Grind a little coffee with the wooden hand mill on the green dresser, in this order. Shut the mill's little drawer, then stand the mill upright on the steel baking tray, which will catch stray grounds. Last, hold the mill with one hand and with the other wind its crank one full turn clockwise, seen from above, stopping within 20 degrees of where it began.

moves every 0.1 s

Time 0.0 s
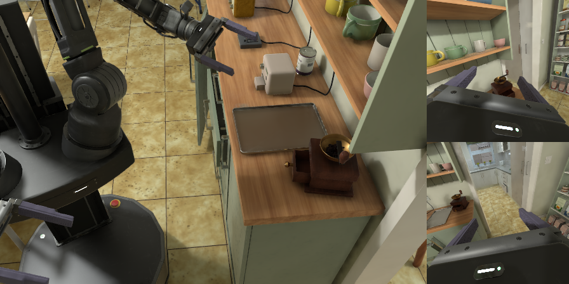C548 R431653325593535491493494400110e314579371 L520642459582507443446540426110e403585470

L500500500500500500460
L502502499500500501460
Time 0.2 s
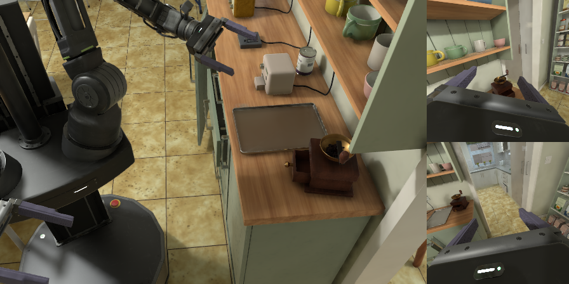C548 R431653325593535491493494400110e314579371 L520642459582507443446540426110e403585470

L505505498501499503460
L511512496502498507460
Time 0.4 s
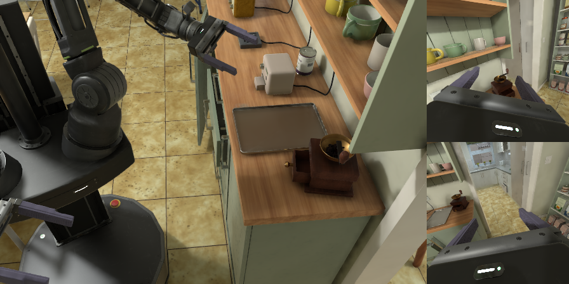C548 R431653325593535491493494400110e314579371 L521643458582509444445539426097e404585470

R500500499 L517520494502496511460
L523526493503495514462
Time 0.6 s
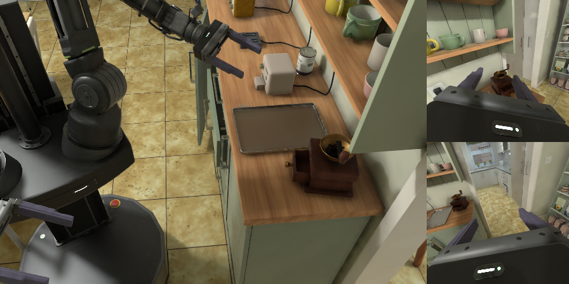C548 R431653325593534491493494400110e314579371 L526649457583519447444535425074e408583469

L525529493503495515500
L524530492503495516500
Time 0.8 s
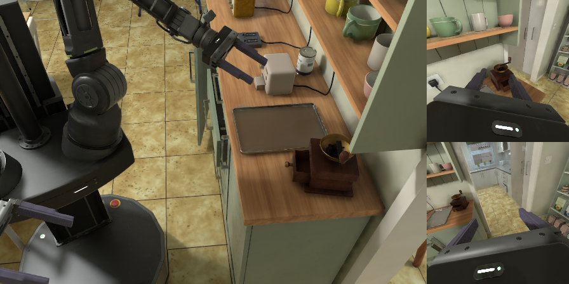C548 R431654324593535491493494400110e314579371 L532655455582530450443529424056e414581467

L522531490504495517500
L518532487504494517500
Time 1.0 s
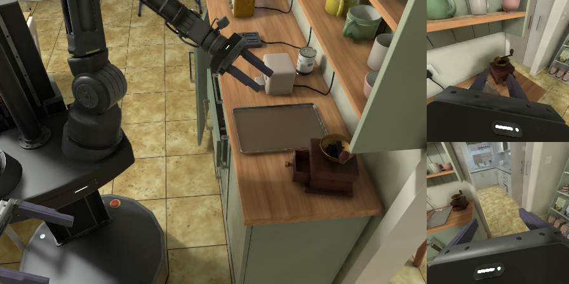C548 R431653324593535491493494400110e314579371 L537662453578542454442524422050e421579465

L514533485504494516500
L509534482504494516500
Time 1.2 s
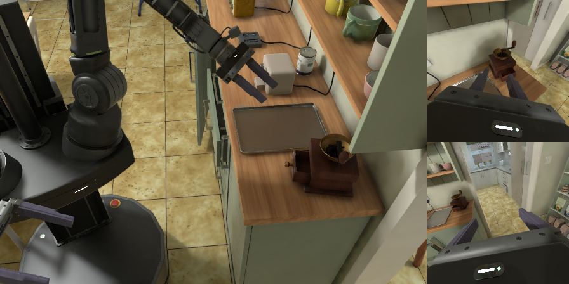C548 R431654324593535491493494400110e314579371 L540670449575553459443519420050e426578463

L505534480504495516500
L501535477504495516500
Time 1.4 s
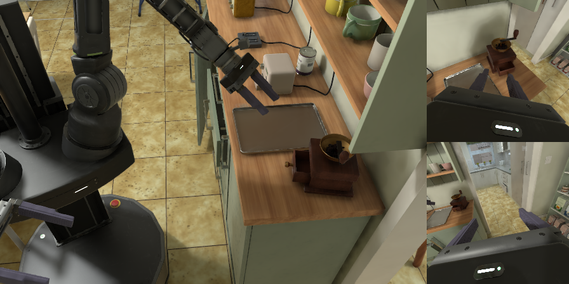C548 R431654324593535491493494400110e314579371 L541678445569563463444514419050e431577461

L498536474504494516500
L496536473503494516500
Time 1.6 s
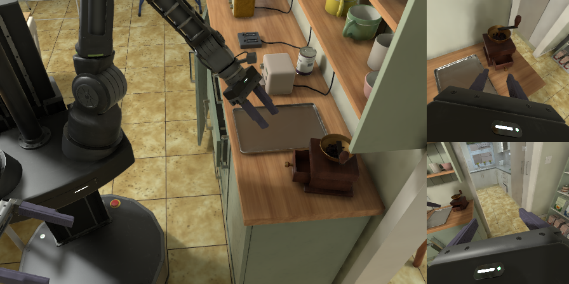C548 R432654324593535491493494400110e314579371 L540684440564570467445511417050e437577458

L495536473503495517500
L497537473504495516500
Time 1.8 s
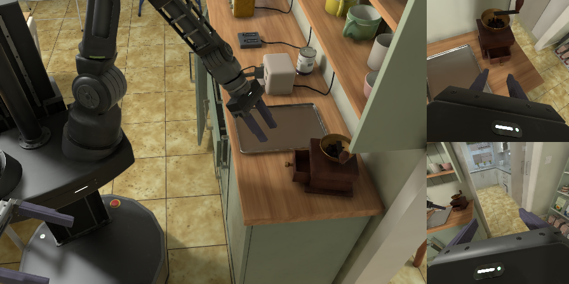C548 R431654324593535491493494400110e314579371 L539694433553580472448505415050e444577455

L499539474503495515500
L504536479502496512500
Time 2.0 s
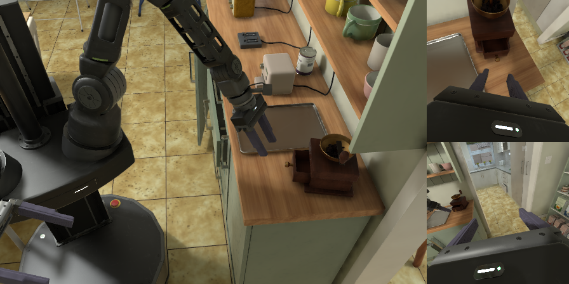C548 R432654324593535491493494400110e314579371 L540703427545586476450502413050e453579450

L509531486501497508500
L510522493501498504500
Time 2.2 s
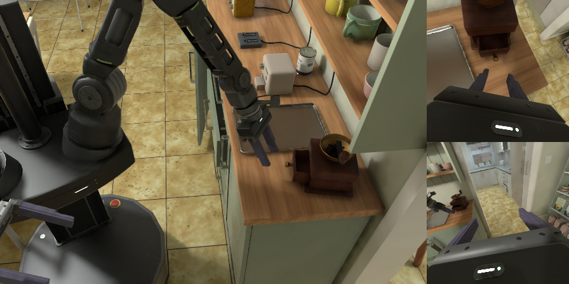C548 R432654324593535491493494400110e314579371 L542709424541588477452500412050e461582447

L508513497
L505505499
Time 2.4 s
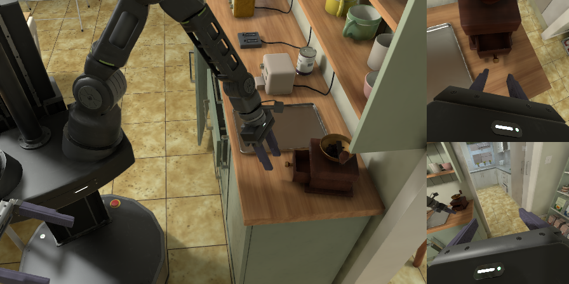C548 R432654324593535491493494400110e314579371 L544712424541589478452500412050e465584446

hold
hold
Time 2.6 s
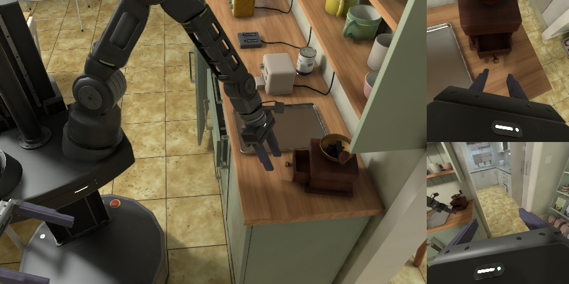C548 R432654324593535491493494400110e314579371 L544712424541588478452500412050e466584446

hold
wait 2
L499498501
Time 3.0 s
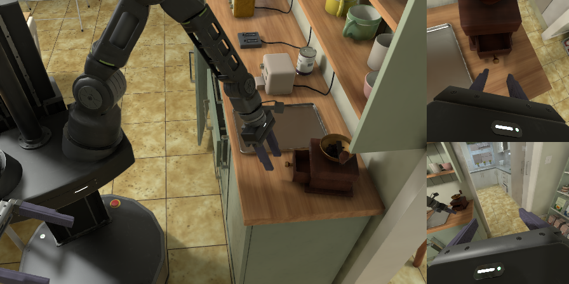C548 R432654324593535491493494400110e314579371 L544712424541588478452500412050e466584446

hold
hold
hold
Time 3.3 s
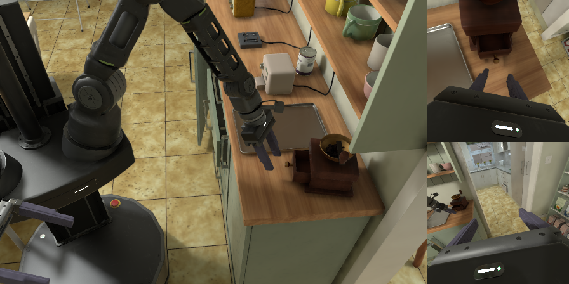C548 R432654324593535491493494400110e314579371 L544712424541588478452500412050e465584446

L503500500
L509501499
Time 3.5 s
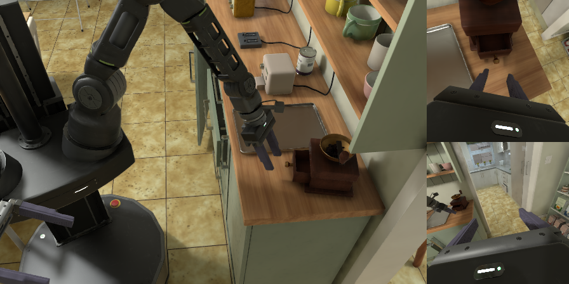C548 R432654324593535491493494400110e314579371 L545712424541588478452500412050e466584446

L515503498
L519503498
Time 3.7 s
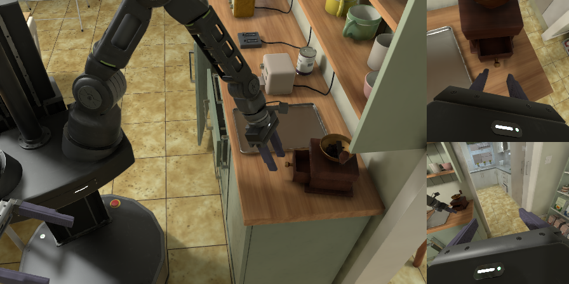C548 R432654324593535491493494400110e314579371 L548713424541588478452500412050e468586445

L520502498
L519500498
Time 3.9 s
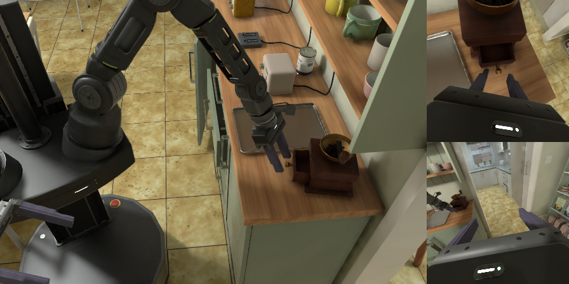C548 R432654324593535491493494400110e314579371 L553713423541589478452500412050e471588443

L518499498
L518499497
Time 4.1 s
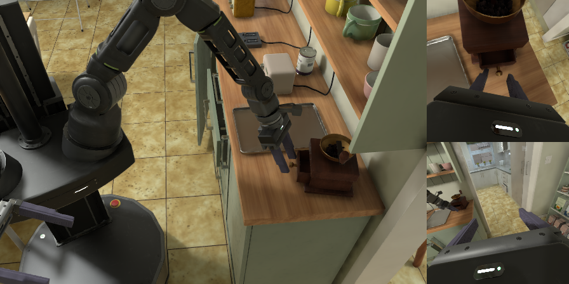C548 R432654324593535491493494400110e314579371 L557713423541589478452500412049e474589442

L517499498
L515499498
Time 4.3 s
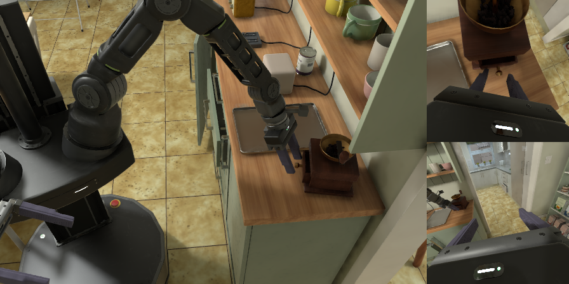C548 R432654324593535491493494400110e314579371 L561713422541589478452500412049e476591440

L511499498
L508499499
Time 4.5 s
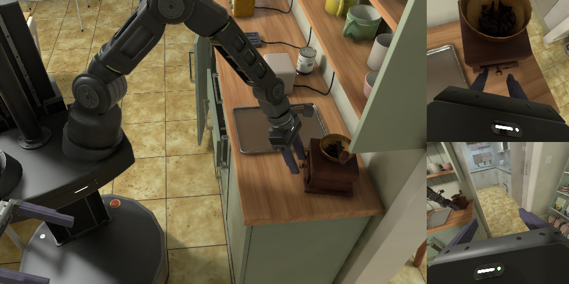C548 R432654324593535491493494400110e314579371 L564713422541589478452500412050e477592439

L505499499
L503498499
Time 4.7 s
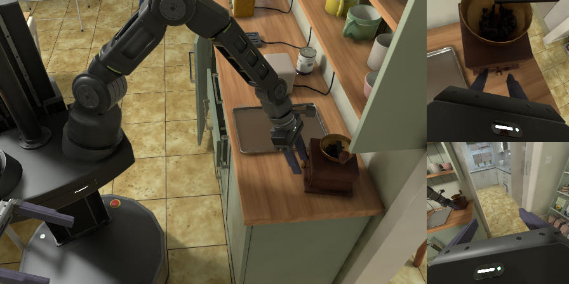C548 R432654324593535491493494400110e314579371 L565713422541589478452500412049e478592439

L498497500499501498500
L494496500498501496540
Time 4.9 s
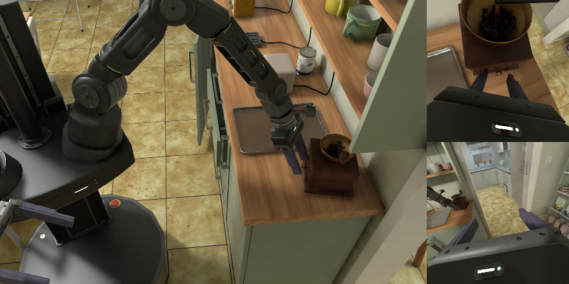C548 R432654324593535491493494400110e314579371 L565713422542588477452500412050e478592440

L489495501497500495540
L485494501496500494540
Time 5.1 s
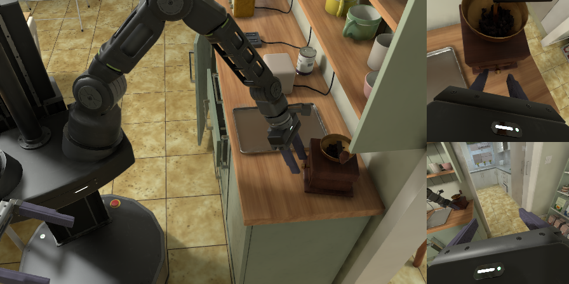C548 R432654324593535491493494400110e314579371 L563713422545586475452500412050e476591443

L485493502496500494540
L485493503497500494540
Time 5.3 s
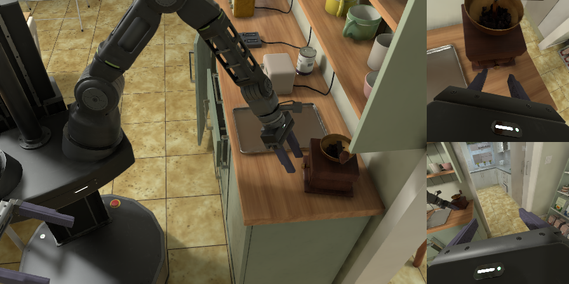C548 R432654324593535491493494400110e314579371 L559711422549583473452499412059e473589448

L486492503496501493540e487495516
L487491504496501493540e488494511
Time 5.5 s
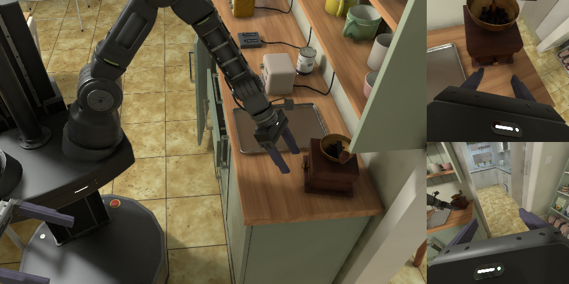C548 R432654324593535491493494400110e314579371 L556710423552580471452499412077e470588451

L489490505496501492533
L492488506495501491500
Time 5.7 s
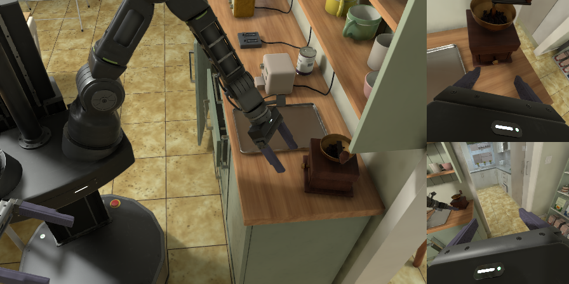C548 R432654324593535491493494400110e314579371 L554708424557576468451500413095e467586452

L498483510493502489500
L504480511491503487500
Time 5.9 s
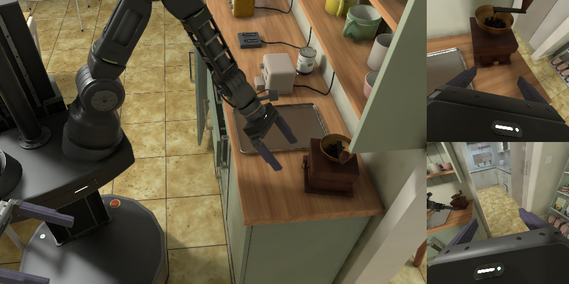C548 R432654324593535491493494400110e314579371 L553704426562569464450499413110e465585452

L508483510490503485500
L510487507490503485500
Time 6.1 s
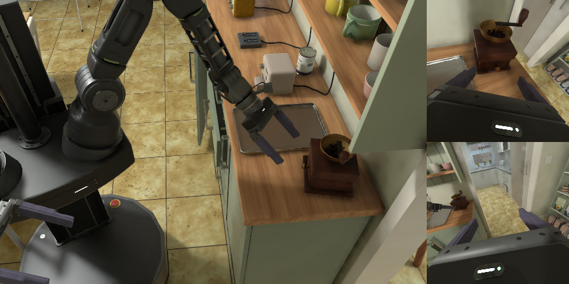C548 R432654324593535491493494400110e314579371 L555700428569559458448499414110e466587454

L511489504490503486500
L512490503491503485500
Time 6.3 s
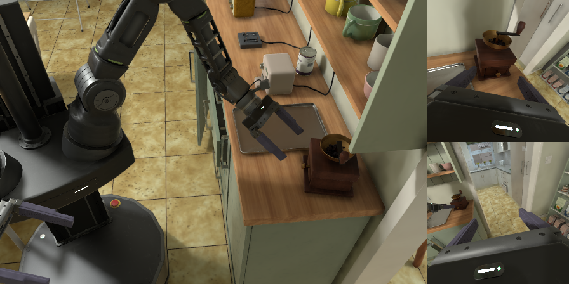C548 R432654324593535491493494400110e314579371 L557698429573548452446498416110e470590457

L513492502491503485500
L513493502490503485500
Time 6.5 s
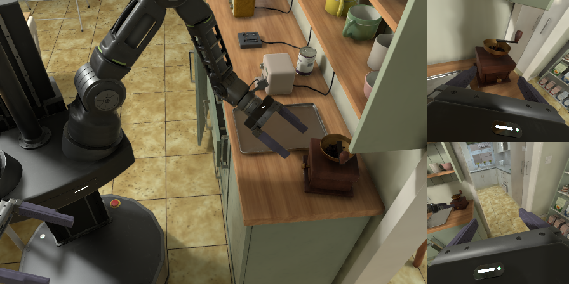C548 R432654324593535491493494400110e314579371 L560697429576539449444499417110e474594460

L512492502490503485500
L511492502491503486500
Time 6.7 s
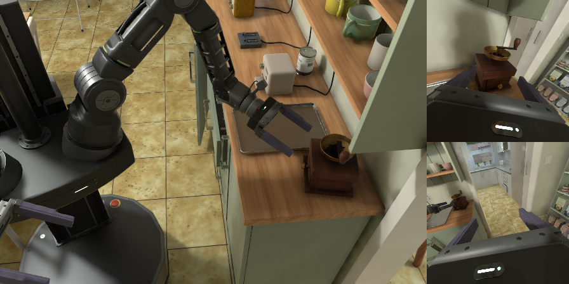C548 R432654324593535491493494400110e314579371 L563695430578527444442499418110e478600464

L510493502491502487500
L509494501492502489500e510527518
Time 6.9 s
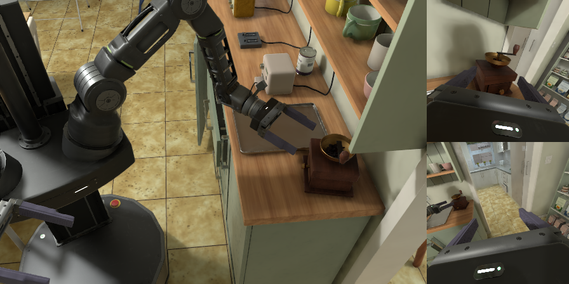C548 R432654324593535491493494400110e314579371 L566693430580512441440499420110e482606467

L506495501495501492500e504520517
L502496501497501495500e502512511
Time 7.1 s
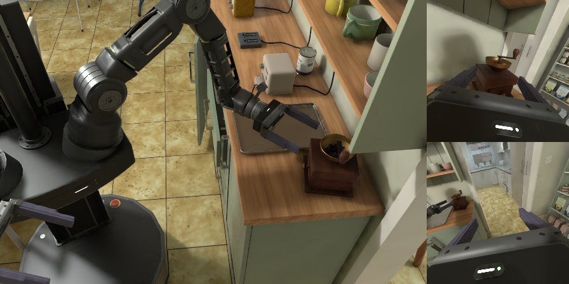C548 R432654324593535491493494400110e314579371 L568693431579505439439500420110e483611471

L500497500
L499499500500500499500
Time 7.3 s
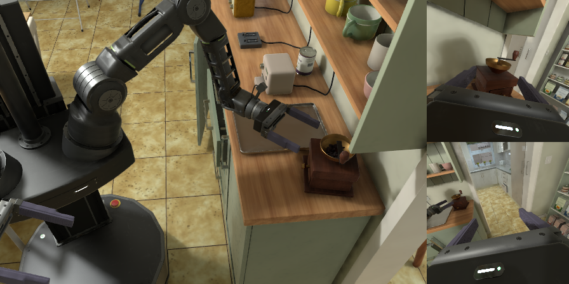C548 R432653325593535491493494400110e314579371 L568692431579502439439500421110e483612472

hold
hold
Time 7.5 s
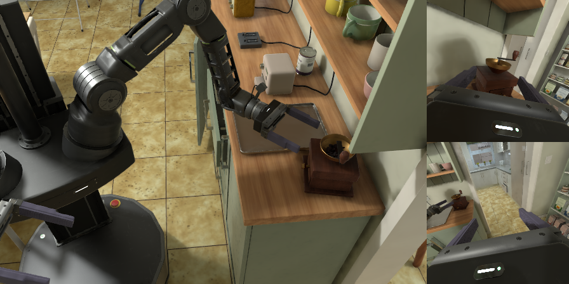C548 R432654324593535491493494400110e314579371 L568692431579502439439500421110e483612472

hold
hold
L499499499
hold
L499499499
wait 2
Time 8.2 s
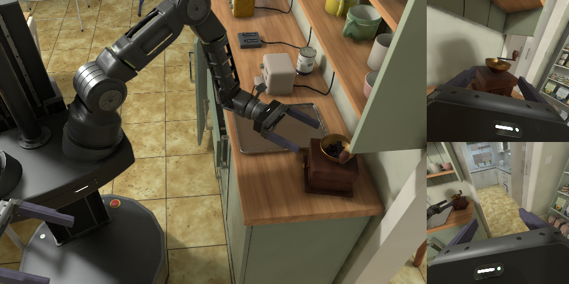C548 R432654324593535491493494400110e314579371 L568692431579502439439500421110e483612472

L503499497
L507499493e500504503
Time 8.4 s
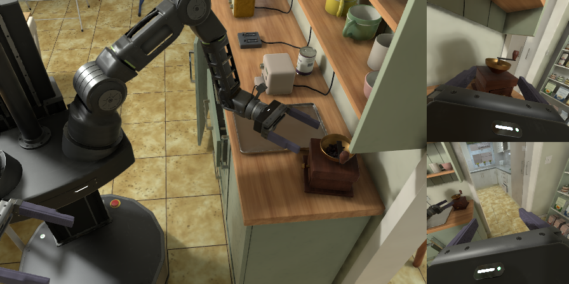C548 R432654324593535491493494400110e314579371 L568692430579502439439500421110e483612471

L513500487e501507504
L519499484e505508500
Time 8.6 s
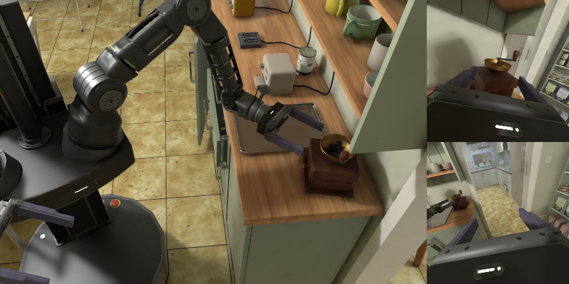C548 R432654324593535491493494400110e314579371 L571692427579502439439500421110e484614472

L524500480
L526500479
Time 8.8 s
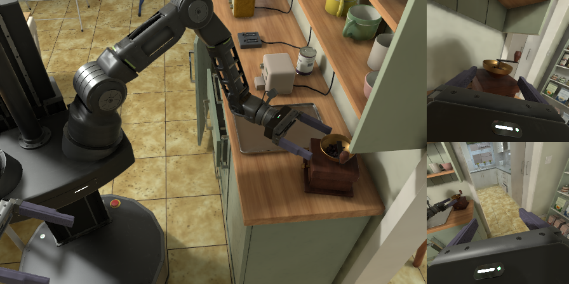C548 R432653324593535491493494400110e314579371 L577693423579502439439500421110e486616472

L524500479
L520500483500500500460
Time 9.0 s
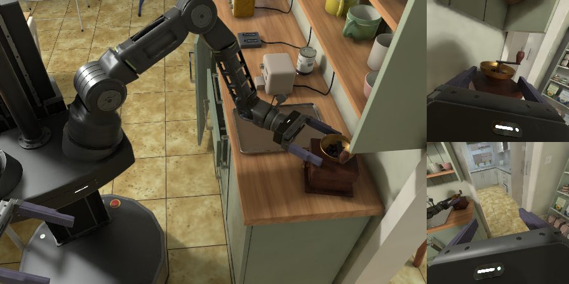C548 R432654324593535491493494400110e314579371 L583693418579502439439500421110e488618470

L513500489500500500460
L508499494500499500460
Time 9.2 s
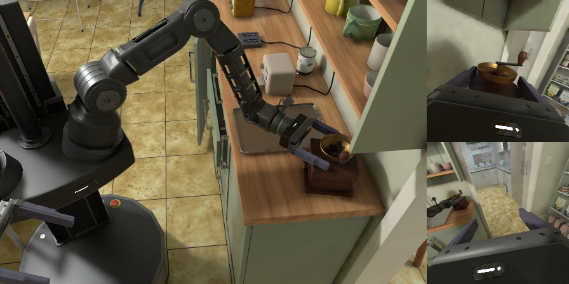C548 R432654324593535491493494400110e314579371 L586693416579502438438500421106e489620469

L503499497500499500460
L500499498500500500460
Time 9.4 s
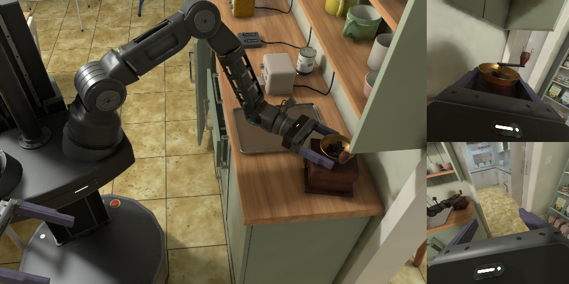C548 R432654325593535491493494400110e314579371 L587693416580502439439500420090e490620468

L498498498500501500460
L498498498500501500490
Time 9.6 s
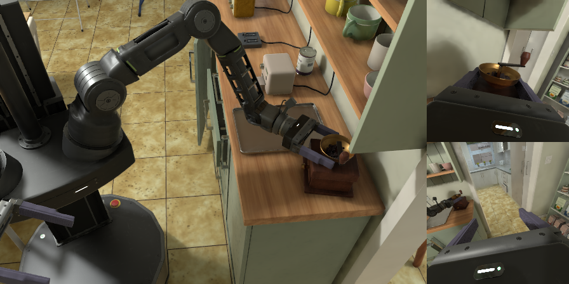C548 R432654325593535491493494400110e314579371 L587693416579502439439500421090e490620468

L498498498500501500490
L498498498500500500490
hold
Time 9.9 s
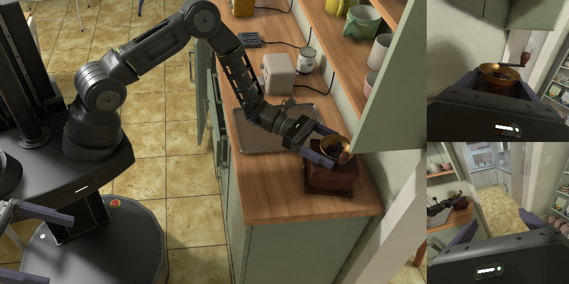C548 R432654324593535491493494400110e314579371 L587693415580502439439500420090e490620468

hold
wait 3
R503500502 L498494498
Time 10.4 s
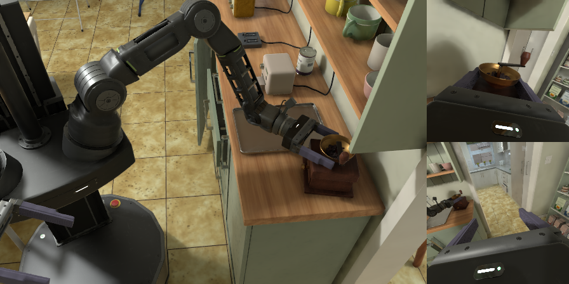C548 R432654324593535491493494400110e314579371 L587693415580502440440500420090e490620468

R509501505500499499500 L498488499
R517503509501498498500 L497478501
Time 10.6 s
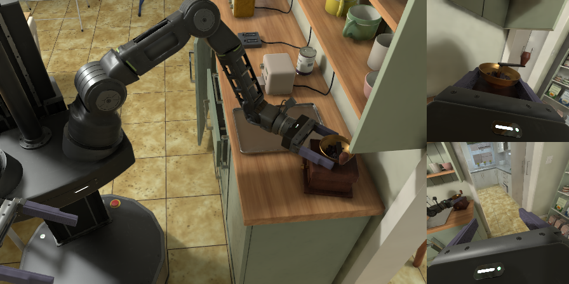C548 R434654325594534492494494400110e316579370 L587693415579503439439500421090e489618468

R525505513501498498500 L494470506
R534507518502497498500 L483475517499498499500
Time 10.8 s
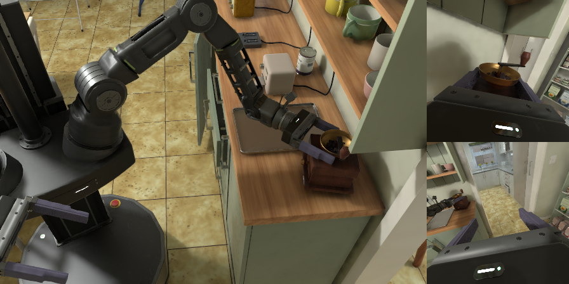C548 R440655328594533494495495400110e321578366 L586687416579503439439500421090e487613467

R540507522502496497500 L473485530499496498500
R542508525502496496500 L468493536500495498500
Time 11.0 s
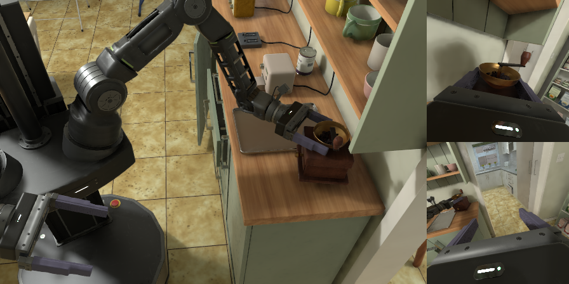C548 R449657333595531497498497400110e329577362 L580684422581503442442500419090e483609468

R542509527502495496500 L466496537500495499500
R540510529501495496500 L466497537499494499500
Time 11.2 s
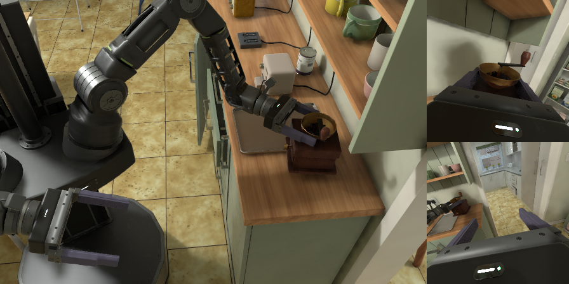C548 R456659337595530500501498400110e339578358 L575684428583503444444500417090e480605469

R539510530501495496500 L466497537499494499500
R538511533501494496500 L465496538499495499500
